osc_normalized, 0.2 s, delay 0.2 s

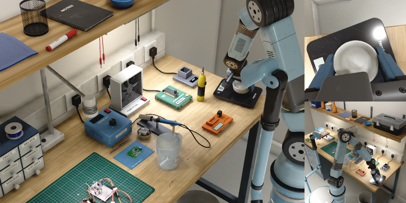R 635 92 54, 35 -31 -88, -66 -75 0, 79. Camera -1063 666 1278, 79 -9 -60, -10 -100 1

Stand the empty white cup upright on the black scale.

[0.000, 0.000, 0.000, 0.000, 0.000, 0.000, -0.55]
